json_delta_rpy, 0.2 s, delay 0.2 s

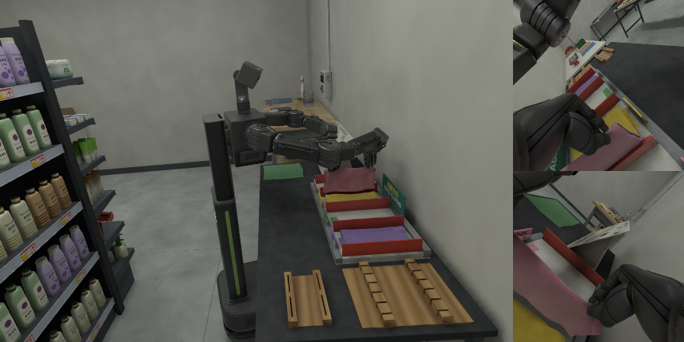R 604 -205 173, 1 4 -100, 24 97 4, 0, tips 13 26 104, 17 38 104, 3 36 104, -11 38 102, -23 40 92. L 422 -175 172, 0 -1 -100, 24 97 -1, 1, tips 14 -26 104, 18 -40 105, 3 -39 106, -11 -38 103, -24 -40 92. Base. Camera -202 -1546 782, 17 92 -37, 97 -22 -10

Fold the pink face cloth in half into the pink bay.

{"right": {"position": {"x": 4.1, "y": 14.3, "z": -8.6}, "rotation": {"roll": 1.2, "pitch": -0.4, "yaw": 0.0}}, "left": {"position": {"x": 3.3, "y": 15.0, "z": -8.9}, "rotation": {"roll": -0.5, "pitch": 0.2, "yaw": 0.1}, "grip": 0.00}}
